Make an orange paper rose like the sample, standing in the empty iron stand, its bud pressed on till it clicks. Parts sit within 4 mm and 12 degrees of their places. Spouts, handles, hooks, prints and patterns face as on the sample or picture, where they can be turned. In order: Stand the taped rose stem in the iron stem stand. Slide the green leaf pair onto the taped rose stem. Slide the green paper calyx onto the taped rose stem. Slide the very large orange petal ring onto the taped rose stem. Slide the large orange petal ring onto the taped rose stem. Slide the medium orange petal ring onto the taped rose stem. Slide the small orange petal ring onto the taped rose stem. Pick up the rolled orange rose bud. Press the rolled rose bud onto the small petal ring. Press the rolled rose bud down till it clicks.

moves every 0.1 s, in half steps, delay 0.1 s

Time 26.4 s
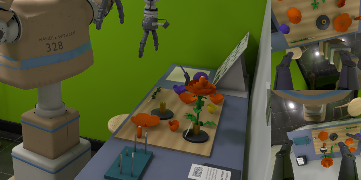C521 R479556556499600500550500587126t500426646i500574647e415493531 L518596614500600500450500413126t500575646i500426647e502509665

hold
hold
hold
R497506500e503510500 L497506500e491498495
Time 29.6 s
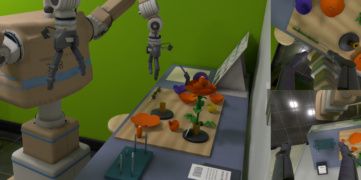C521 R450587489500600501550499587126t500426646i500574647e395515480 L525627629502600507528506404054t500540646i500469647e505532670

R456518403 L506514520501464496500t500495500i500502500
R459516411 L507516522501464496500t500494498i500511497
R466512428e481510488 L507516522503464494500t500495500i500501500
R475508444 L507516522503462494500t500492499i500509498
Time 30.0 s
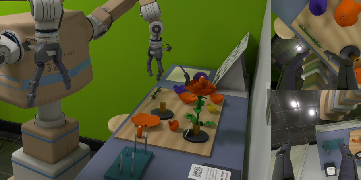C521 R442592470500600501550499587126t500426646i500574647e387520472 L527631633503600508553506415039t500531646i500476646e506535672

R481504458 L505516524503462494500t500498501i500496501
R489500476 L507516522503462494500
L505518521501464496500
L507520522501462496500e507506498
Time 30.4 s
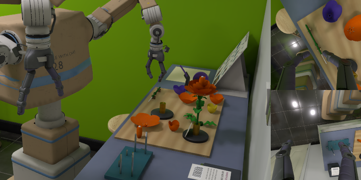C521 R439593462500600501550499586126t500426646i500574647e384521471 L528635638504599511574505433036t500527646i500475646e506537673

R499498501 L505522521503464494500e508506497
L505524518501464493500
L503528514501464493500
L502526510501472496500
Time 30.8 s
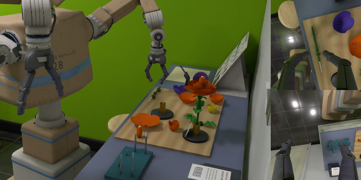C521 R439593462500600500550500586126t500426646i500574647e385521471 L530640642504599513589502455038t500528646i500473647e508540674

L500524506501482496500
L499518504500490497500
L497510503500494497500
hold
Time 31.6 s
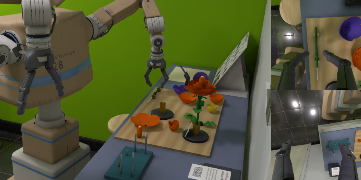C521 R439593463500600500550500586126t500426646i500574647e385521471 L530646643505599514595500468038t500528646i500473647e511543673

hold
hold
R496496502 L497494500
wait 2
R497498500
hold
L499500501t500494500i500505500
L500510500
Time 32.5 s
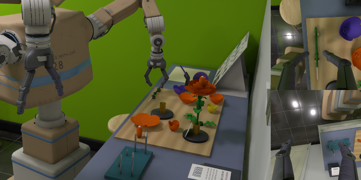C521 R439593463500600500550500586126t500426646i500574647e384521471 L530646643505599514595500468038t500528646i500473647e510543673

L501522501i500505500
L501530501t500494498i500508498
L499530501t500499500i500501500
L497522500
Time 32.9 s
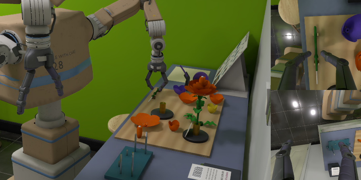C521 R439593463500600500550500586126t500426646i500574647e384521471 L531651643504599514595501468023t500520646i500481646e512545672

L497514500i500498501
L499508501t500501500
hold
L497500500
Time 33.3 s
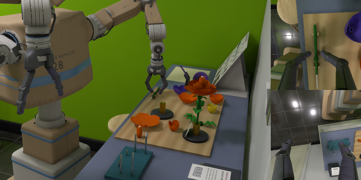C521 R439593463500600500550500586126t500426646i500574647e384521471 L531654644505599514595500468026t500521646i500479647e514548671

hold
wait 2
Lt500495500i500505500
hold
Lt500495500i500505500
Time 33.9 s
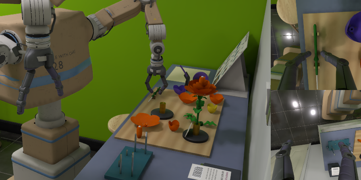C521 R439593463500600500550500586126t500426646i500574647e384521471 L531654643505599514595500468024t500521646i500480647e514548671

Lt500495500i500505500
Lt500495500i500505500
Lt500495500i500505500
Lt500495500i500505500
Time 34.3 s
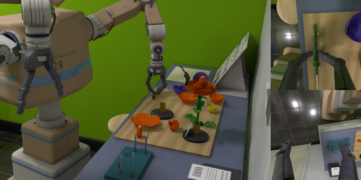C521 R439593463500600500550500586126t500426646i500574647e384521471 L531654643505599514595500468011t500514646i500486647e514548671

Lt500495500i500505500
Lt500500499i500505500
Lt500497498i500504498
Lt500494497i500508496
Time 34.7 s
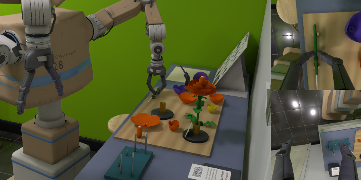C521 R439593463500600500550500586126t500426646i500574647e384521471 L531654643505599514595500468005t500511647i500490647e514548671

Lt500490496i500512494
Lt500490496i500512494
hold
L499490499
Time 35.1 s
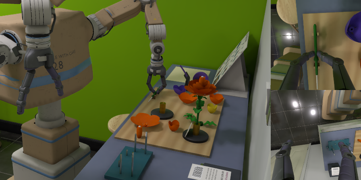C521 R439593463500600500550500586126t500426646i500574647e384521471 L531654643505599514595500468003t500510646i500491646e514548671

L498478496
L500464489494500500500
L502456477482498502500
L504456469472496504500
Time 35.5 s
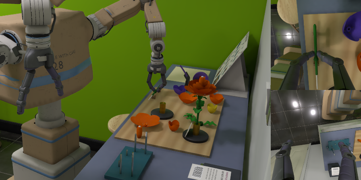C521 R439593463500600500550500586126t500426646i500574647e384521471 L531651642505599513595500468002t500510646i500491646e513546672

L504464463465496506500
L504472460462496506500
L504476460462496506500
L504478460462496506500
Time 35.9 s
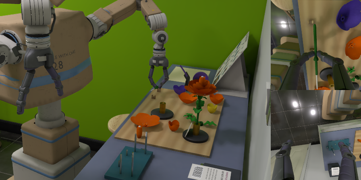C521 R439593463500600500550500586126t500426646i500574647e384521471 L532643634501599490596496471002t500510646i500491646e506549683

L503480462464496507500
L503480462464496507500
L503480462462496509500
L501480463461496507500
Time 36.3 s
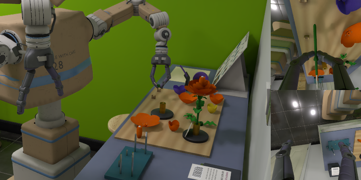C521 R439592463500600500550500586126t500426646i500574647e384521471 L533639625497593464597493475002t500510646i500491646e502558692

L500480465464496507500
L498480463462496509500
L498480463462496509500
L498480463462496509500
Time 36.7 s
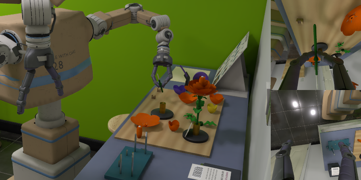C521 R439592463500600500550500586126t500426646i500574647e384521471 L534635617494580440598493480002t500510646i500491646e499570697

L498478463464498507500
L498478460462498509500
L498476460461496510500
L500478462464496510500
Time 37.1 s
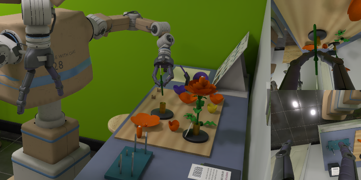C521 R439592463500600500550500586126t500426646i500574647e384521471 L534631608490561421598494483002t500510646i500491646e497579699

L500478462464498510500e517466491
Re503500503 L501478460462498509500e529446478
L498478458462498509500e541460467
L495480455465498509500
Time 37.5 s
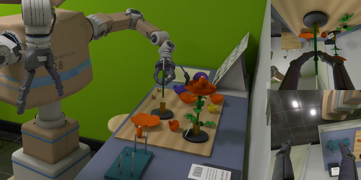C521 R439593463500600500550500586126t500426646i500574647e385521471 L535627600488538408599497486002t500510646i500491646e499575698

L494488459473500508500
L494494468482500505500
L496496480487500502500
L495496490493498502500e515502484
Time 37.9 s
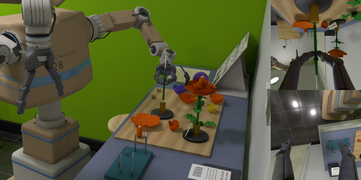C521 R439593463500600500550500586126t500426646i500574647e384521471 L535624592487519403599500487002t500510646i500491646e507573690

L497496494e514496488
Le509494490
L497498500499500499500
L497498500
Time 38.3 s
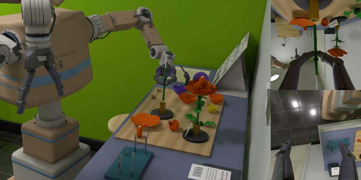C521 R439592463500600500550500586126t500426646i500574647e384521471 L535624590488516402599500487002t500510646i500491646e510573688

hold
hold
L496500499500500503500
L496504499
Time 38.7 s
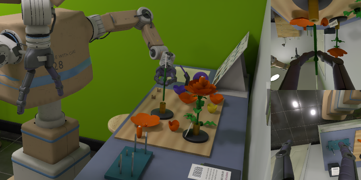C521 R439593463500600500550500586126t500426646i500574647e384521471 L535624590488515402599499487002t500510646i500491646e510573687

L496508499e509500484
L496512499e515498478
L497512500e524494471
L497510500e527490462
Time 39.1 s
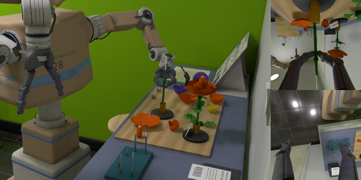C521 R439593463500600500550500586126t500426646i500574647e384521471 L535626590487515402599501487002t500510646i500491646e512573685

Le516490471
hold
hold
hold
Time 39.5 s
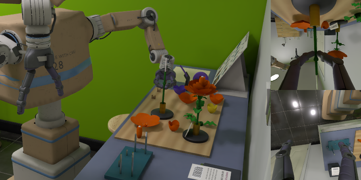C521 R439592463500600500550500586126t500426646i500574647e384521471 L535628590487515402599501487002t500510646i500491646e515571680

hold
R497504500e509518487 L497496500e501502499
R497514500e511532483 Le497504503
R499524499e508536488 Le493506507
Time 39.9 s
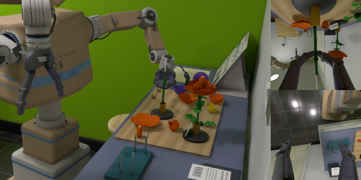C521 R439593463500600500550500587126t500426646i500574647e385522470 L534628590487515402599501487002t500510646i500491646e515571680

R499528499e506534497 Le491508510
R497532500e506534500 Le491510510
R496530502e506534500 Le492512509
R496528502e504530498 Le493512507
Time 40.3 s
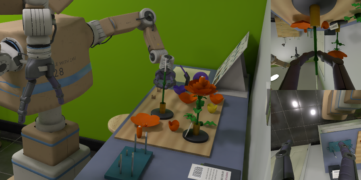C521 R439600463500600500550500586126t500426646i500574647e385529468 L535628590488515402599501487002t500510646i500491646e513573682

R497520500e503522500 L497496500e496510504
Re504512501 Le499506501
hold
R497498500
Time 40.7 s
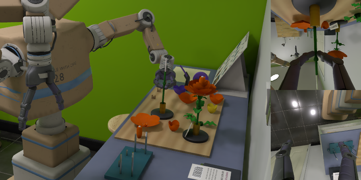C521 R439604463500600500550500586126t500426646i500574647e385534468 L535628590487515402599501487002t500510646i500491646e512575684

L497498500
hold
hold
L497500500
L497508500
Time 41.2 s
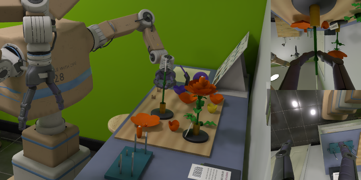C521 R439604463500600500550500586126t500426646i500574647e385534468 L535628590487515402599501487002t500510646i500491646e512575684

L497516500
L499524501
L499528501
L496528502
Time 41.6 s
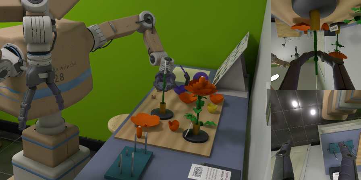C521 R439604463500600500550500586126t500426646i500574647e385534468 L535631590487515402599501487002t500510646i500491646e513577683

L496522502
L497514500501500499500
L497506500
L497500500
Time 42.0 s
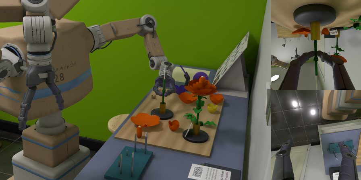C521 R439604463500600500550500586126t500426646i500574647e385534468 L534637590487515402599501487002t500510646i500491646e515581681

hold
hold
Lt500494498i500509496
Lt500498499i500503499
Lt500501500i500499500
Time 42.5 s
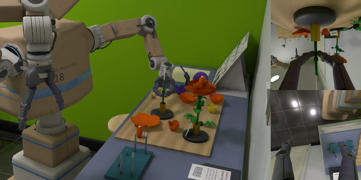C521 R439604463500600500550500586126t500426646i500574647e385534468 L534637590487516402599500487003t500510646i500490646e515581681

Lt500503500i500497500
Lt500505500i500495500
Lt500512500i500489500
Lt500509500i500491500
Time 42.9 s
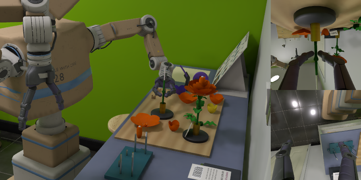C521 R439604463500600500550500586126t500426646i500574647e385534468 L534637590487516402599500487011t500514646i500487647e515581681

hold
Lt500501500i500498500
hold
hold
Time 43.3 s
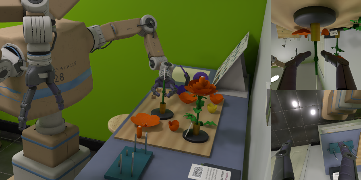C521 R439604463500600500550500586126t500426646i500574647e385534468 L534637590487516402599500487026t500522646i500479647e515581681

hold
L497496503
L500496508
L499494516
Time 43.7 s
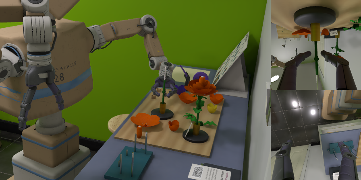C521 R439604463500600500550500586126t500426646i500574647e385534468 L535637590487516402599500487026t500522646i500479647e515581681

L501492525
L501492534
L501492534
L501492528
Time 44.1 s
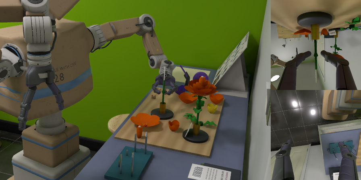C521 R439604463500600500550500586126t500426646i500574647e385534468 L535636596487516402599500487026t500522646i500479647e512580685

L501492520
L499494513
hold
L497496503
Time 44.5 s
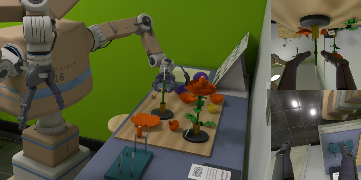C521 R439604463500600500550500586126t500426646i500574647e385534468 L536636600487516402599500487026t500522646i500479647e510580687

hold
hold
L497492500t500501500i500499500
L499474507504498501500t500502500i500497500
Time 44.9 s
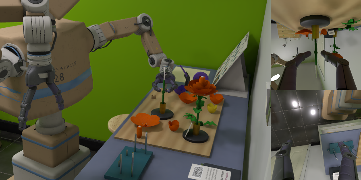C521 R439604463500600500550500586126t500426646i500574647e385534468 L536635600487516402599500487026t500522646i500479647e510580687

L499456516513494504500
L501444514521488506500
L503440511529482507500e475382477
L506440508531480507500
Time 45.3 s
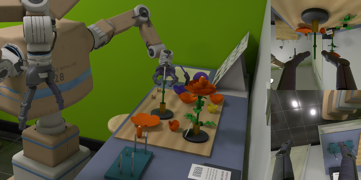C521 R439604463500600500550500586126t500426646i500574647e385534468 L537627602493526404600505494031t500524646i500476647e506570688

L506444508530478506500
L507448510528476504500
L509448514527474503500e444414473
L511450515526474505500e438430481
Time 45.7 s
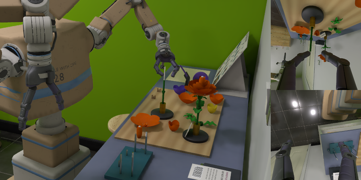C521 R439604463500600500550500586126t500426646i500574647e385534468 L539617605507546411599509512031t500524646i500476647e497546682

L511452518524474503500e434442486
L511454518524472503500e433450487
L511452518523470502500e430456487
L509448517523468499500e432466494
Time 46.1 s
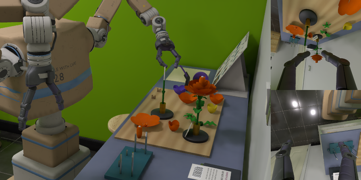C521 R439604463500600500550500586126t500426646i500574647e385534468 L542608609522560423594507533031t500524646i500476647e484533679

L509448517520470496500e438482508
L506450514514476497500e452494513
L502458510508484500500e469500513
L500470503506490500500e485502508
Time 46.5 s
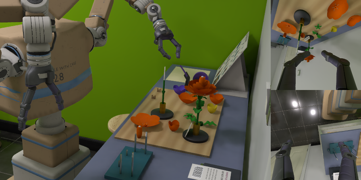C521 R439604462500600500550500586126t500426646i500574647e385534468 L544599612536568437586501551031t500524646i500476647e471529680

L500482500e495502506
L499490501501498499500e500506506
Le503506508
hold
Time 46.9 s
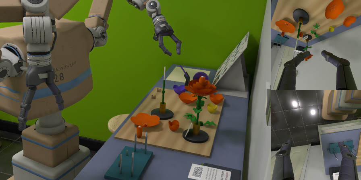C521 R439604462500600500550500586126t500426646i500574647e385534468 L545595613539569439584500554031t500524646i500476647e468529681

hold
hold
L499496501500498500500
L503494506497496500500
L509490517494492500500e499514516
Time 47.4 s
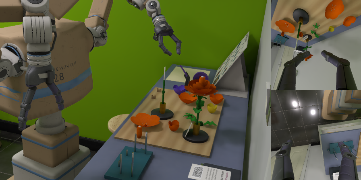C521 R439604462500600500550500586126t500426646i500574647e385534468 L545595613539569439584500554031t500524646i500476647e468530682

L518484528490488499500e498524528
L527480538486484498500e496532540
L532480548480480498500e496540545
L536484555476476502500e498554552
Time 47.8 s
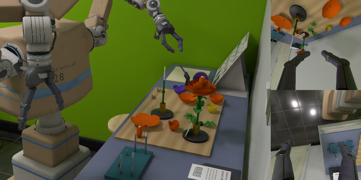C521 R439604462500600500550500586126t500426646i500574647e385534468 L549593618544565438580503560031t500524646i500476647e467534687

L538488559472474504500e501566555
L541498559471472505500e507578558
L540508553468474508500e514586553
L541520541467476513500e526596546
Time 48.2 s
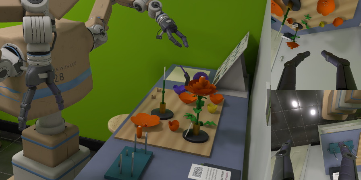C521 R439604463500600500550500586126t500426646i500574647e385534468 L557591629554554435567518572031t500524646i500476647e466547699

L541532524467480516500e537600537
L541542503468486520500e552606526
L537544477471492522500e565600509
L533544449476498524500e578592492
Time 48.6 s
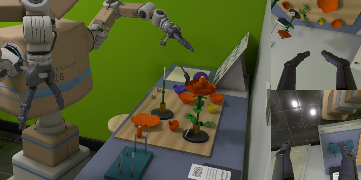C521 R439604463500600500550500586126t500426646i500574647e385534468 L566597635558544431554543573031t500524646i500476647e473568707

L528538425483504522500e585572475
L522530406490510520500e595554459
L514520390498514517500e597538445
Re503498500 L505506385505518513500e595514435
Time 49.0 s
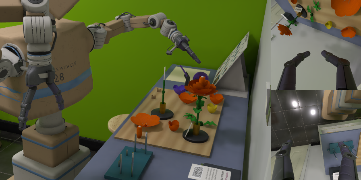C521 R439604463500600500550500586126t500426646i500574647e385534468 L573606621549543424547561564031t500524646i500476647e490584703

L495496390514520508500e586490430
L489482397523520499500e576466423
L484478412529520495500e563448425
L484472431534518490500e549438429
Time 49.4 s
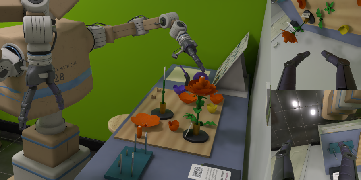C521 R439604463500600500550500586126t500426646i500574647e385534468 L573607598535552422552558563031t500524646i500476647e508583689

L487464450535514486500e535428429
L492460468535510483500e520424437
L496454483536506481500e507418442
L498450496533502482500e499422448
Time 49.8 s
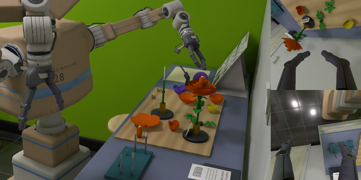C521 R439604463500600500550500586126t500426646i500574647e385534468 L571602587533567433563537568031t500524646i500476647e516569676

L500450506530498482500e490430458
L502452513526496483500e486438462
L504454517522494485500e483446468
L502460515518494487500e485456475
